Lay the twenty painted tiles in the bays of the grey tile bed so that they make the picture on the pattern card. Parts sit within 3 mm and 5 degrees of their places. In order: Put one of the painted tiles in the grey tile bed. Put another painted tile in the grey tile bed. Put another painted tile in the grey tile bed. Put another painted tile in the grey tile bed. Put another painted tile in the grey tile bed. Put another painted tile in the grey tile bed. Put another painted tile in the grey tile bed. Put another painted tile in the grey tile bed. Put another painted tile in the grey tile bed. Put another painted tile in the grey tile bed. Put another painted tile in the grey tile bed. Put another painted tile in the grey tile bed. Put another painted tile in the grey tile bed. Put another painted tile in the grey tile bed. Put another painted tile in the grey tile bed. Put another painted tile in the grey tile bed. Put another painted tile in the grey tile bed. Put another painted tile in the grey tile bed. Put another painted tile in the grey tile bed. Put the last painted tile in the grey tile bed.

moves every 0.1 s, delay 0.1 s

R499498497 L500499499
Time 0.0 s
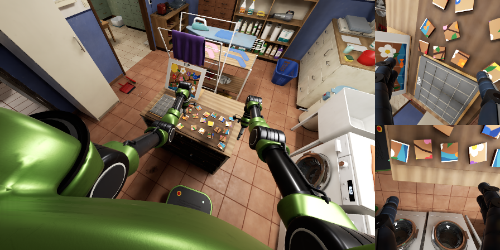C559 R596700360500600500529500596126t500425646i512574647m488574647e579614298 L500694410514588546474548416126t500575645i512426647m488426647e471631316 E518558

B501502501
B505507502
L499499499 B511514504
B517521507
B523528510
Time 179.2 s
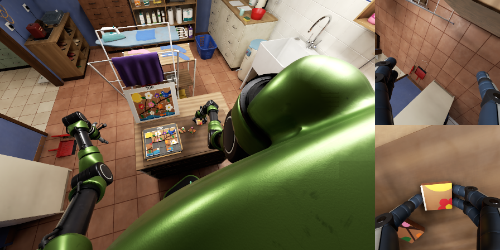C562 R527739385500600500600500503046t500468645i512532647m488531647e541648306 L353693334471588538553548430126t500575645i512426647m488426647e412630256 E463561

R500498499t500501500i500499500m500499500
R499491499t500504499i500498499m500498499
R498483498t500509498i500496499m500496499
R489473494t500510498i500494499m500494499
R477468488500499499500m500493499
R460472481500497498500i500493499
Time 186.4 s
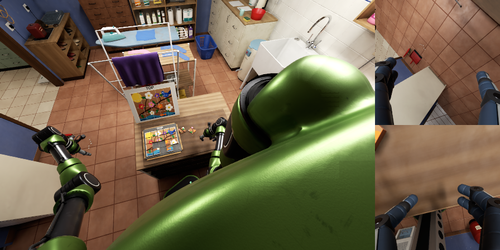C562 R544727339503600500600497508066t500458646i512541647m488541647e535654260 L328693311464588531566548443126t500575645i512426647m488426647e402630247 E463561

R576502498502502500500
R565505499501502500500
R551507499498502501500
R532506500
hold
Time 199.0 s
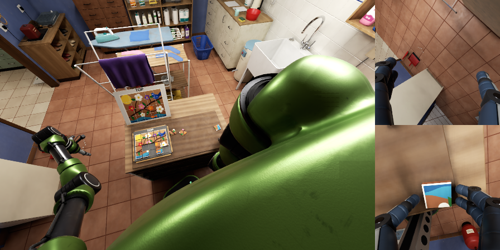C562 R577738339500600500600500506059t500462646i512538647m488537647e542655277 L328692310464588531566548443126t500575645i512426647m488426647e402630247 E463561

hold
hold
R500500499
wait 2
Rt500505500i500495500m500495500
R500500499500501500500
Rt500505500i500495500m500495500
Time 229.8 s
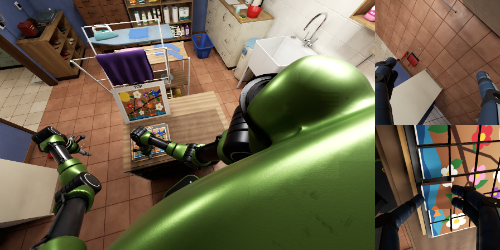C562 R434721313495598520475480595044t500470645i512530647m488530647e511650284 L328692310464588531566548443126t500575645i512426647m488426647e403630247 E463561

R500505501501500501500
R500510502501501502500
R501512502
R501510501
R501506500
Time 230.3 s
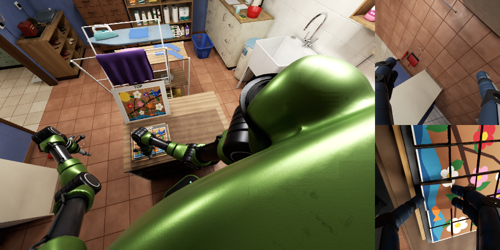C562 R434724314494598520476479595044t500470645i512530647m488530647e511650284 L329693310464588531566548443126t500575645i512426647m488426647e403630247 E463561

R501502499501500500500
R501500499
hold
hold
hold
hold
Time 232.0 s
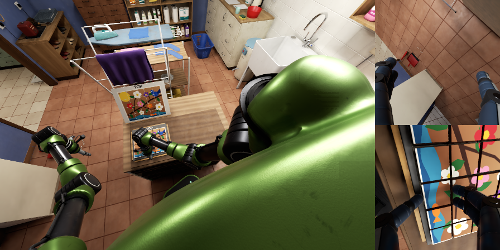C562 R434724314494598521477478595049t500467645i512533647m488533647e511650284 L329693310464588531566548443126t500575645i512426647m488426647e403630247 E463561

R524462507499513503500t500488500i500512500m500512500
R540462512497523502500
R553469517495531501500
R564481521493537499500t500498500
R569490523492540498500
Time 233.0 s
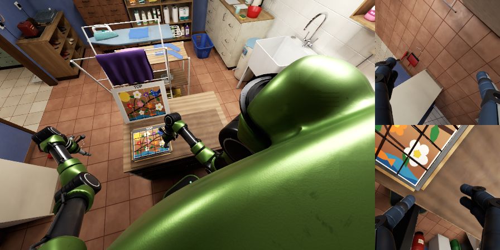C562 R476709328504600506558493581074t500454645i512545647m488545647e538655273 L328693310464588531566548443126t500575645i512426647m488426647e403630246 E463561

R566502521496539504500
R556504518497533503500
R544505514498526502500
R527504508500516501500
hold
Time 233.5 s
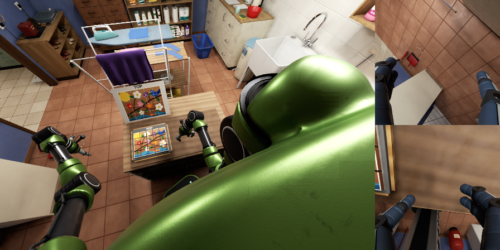C562 R499710336500600499589501545074t500454645i512545647m488545647e542654263 L328692311464588531566548443126t500575645i512426647m488426647e402630247 E463561

hold
hold
hold
hold
hold
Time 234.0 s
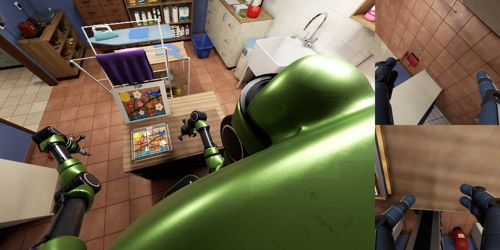C562 R501711337500600500591500541074t500454645i512545647m488545647e542654261 L328692311464588531566548443126t500575645i512426647m488426647e403630247 E463561

hold
hold
hold
hold
hold
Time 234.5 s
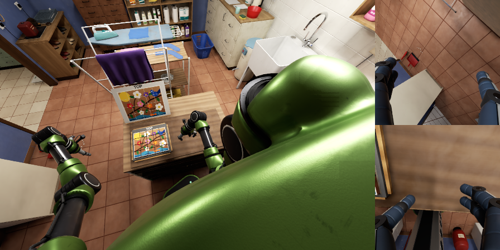C562 R501711337500600500591500541074t500454645i512545647m488545647e542654261 L328692311464588531566548443126t500575645i512426647m488426647e403630247 E463561

done
